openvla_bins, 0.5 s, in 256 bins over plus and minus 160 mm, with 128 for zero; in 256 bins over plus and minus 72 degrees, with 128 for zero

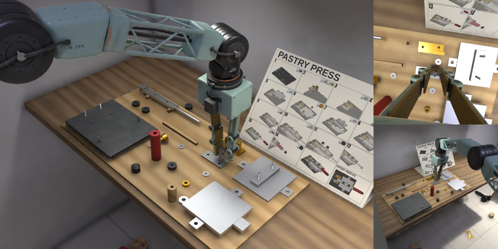R 106 73 1215, 5 77 64, 70 43 -57, 29. Base. Camera 844, 0 -80 -60

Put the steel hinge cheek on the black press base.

110 99 116 128 128 128 0 128 128 128
